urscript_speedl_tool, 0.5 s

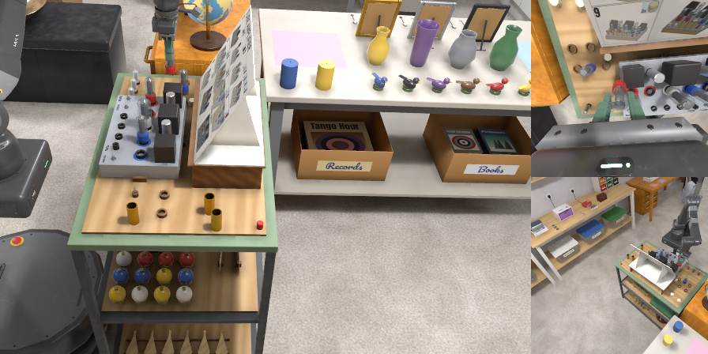R -235 844 1446, 0 100 0, 5 0 -100, 29. Base. Camera 1068, 5 68 73, 100 -7 0

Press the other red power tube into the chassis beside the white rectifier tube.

speedl(in_tool([-0.108, 0.172, -0.064, 0.00, 0.00, 0.00]), a=5)
rq_move(219)
set_base([0.000, 0.000, 0.000])
